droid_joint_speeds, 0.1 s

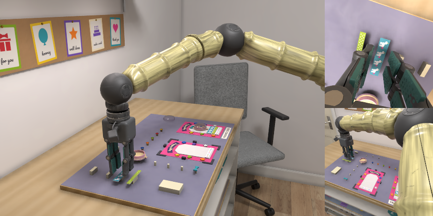R joints 110 -6 67 66 119 77 -24, 783 283 62, 0 0 -100, 100 -2 0, 29. Torso joints 540. Camera 395 978 498, 33 -89 -31, -94 -35 -1

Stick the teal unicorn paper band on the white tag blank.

[-0.04, -0.01, -0.02, 0.01, -0.03, -0.04, 0.02, 0.74, 0.000]
